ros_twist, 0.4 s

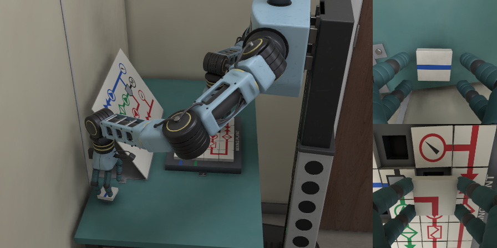R 239 -75 857, 0 0 -100, -99 -12 0, 43, tips 18 -29 130, 19 30 131, -19 30 131, -19 -29 131. L 492 321 845, 0 0 -100, 3 100 0, 54, tips 19 35 131, 19 -35 131, -19 -35 131, -19 35 131. Base. Camera 21 1350 1808, 18 -81 -56, -98 -21 -1

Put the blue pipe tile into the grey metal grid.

right_twist: {linear: {x: 0.008, y: -0.001, z: -0.026}, angular: {x: 0.00, y: 0.00, z: 0.02}}
right_gripper: {position: 0.028}
right_thumb: {thumb_x: 0.000, thumb_y: 0.000, thumb_z: 0.000}
right_index: {index_x: 0.000, index_y: 0.000, index_z: 0.000}
right_middle: {middle_x: 0.000, middle_y: 0.000, middle_z: 0.000}
right_ring: {ring_x: 0.000, ring_y: 0.000, ring_z: 0.000}
left_twist: {linear: {x: 0.000, y: 0.000, z: 0.000}, angular: {x: 0.00, y: 0.00, z: 0.00}}
left_gripper: {position: 0.053}
left_thumb: {thumb_x: 0.000, thumb_y: 0.000, thumb_z: 0.000}
left_index: {index_x: 0.000, index_y: 0.000, index_z: 0.000}
left_middle: {middle_x: 0.000, middle_y: 0.000, middle_z: 0.000}
left_ring: {ring_x: 0.000, ring_y: 0.000, ring_z: 0.000}
cmd_vel: {linear: {x: 0.000, y: 0.000}, angular: {z: 0.000}}
